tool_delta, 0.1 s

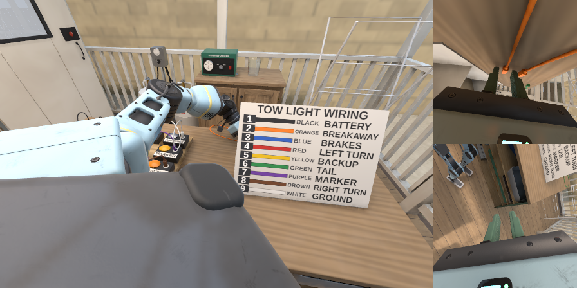R 445 245 -249, -17 81 56, 22 -52 83, 21. L 161 477 604, 64 70 -32, 46 -1 89, 26. Base. Head 63 39. Camera 1358, 0 63 78, 100 0 0

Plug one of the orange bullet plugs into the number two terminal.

R500500500 L504500504500500500500 E499500
